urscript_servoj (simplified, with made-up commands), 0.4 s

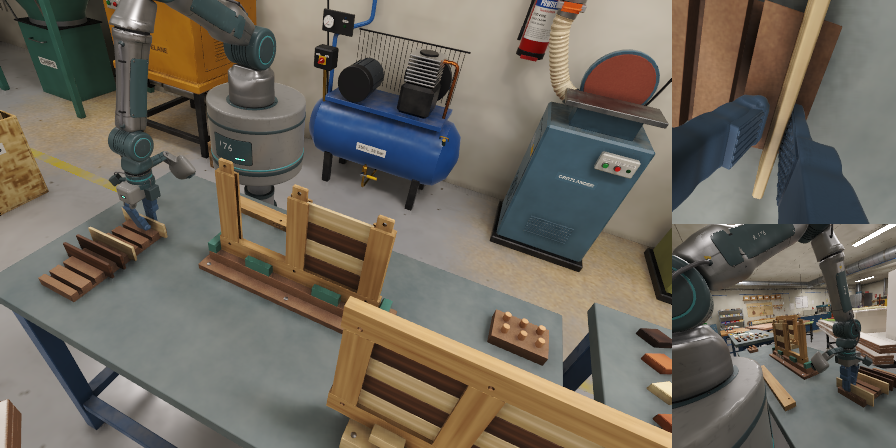R joints 4 53 111 0 16 -91, 521 -33 798, 0 0 -100, -100 4 0, 14. Torso joints 255. Base. Camera 1137 716 1535, -74 -24 -63, -39 92 10
servoj([0.0661, 0.9180, 1.9412, -0.0009, 0.2779, -1.5950])
rq_move(216)
set_torso([0.255])
set_base([0.000, 0.000, 0.0000])

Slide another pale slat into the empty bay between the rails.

servoj([0.0658, 0.9190, 1.9398, -0.0008, 0.2794, -1.5947])
rq_move(255)
set_base([0.000, 0.000, -0.0002])
